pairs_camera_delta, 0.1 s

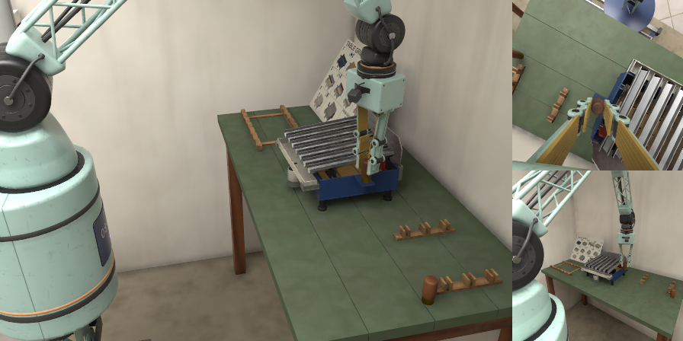R 288 -22 1318, 3 87 49, -53 -40 75, 28. Base. Camera 795, -3 -87 -49

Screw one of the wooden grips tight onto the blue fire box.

position x=+1 y=+0 z=-1 grip=+10 | base forward=+0 left=+0 turn_left=+0.0
